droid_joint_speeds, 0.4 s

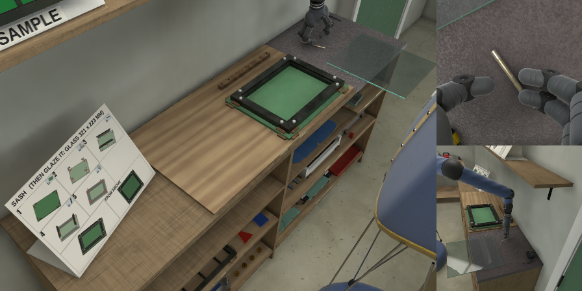R joints 96 64 -127 68 -66 4 39, 704 -841 44, -7 -17 -98, 54 82 -19, 29, tips 0 -29 158, 15 21 160, -15 24 160. Torso joints 831. Base. Camera 164 824 1124, 37 -58 -73, -84 -54 0

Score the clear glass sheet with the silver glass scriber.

[-0.10, 0.04, 0.11, -0.14, 0.16, 0.22, -1.40, 0.86, 0.000, 0.013, 0.001, 0.000, -0.001, 0.000, 0.000, -0.003, 0.000, 0.008, 0.000, 0.000, 0.000]
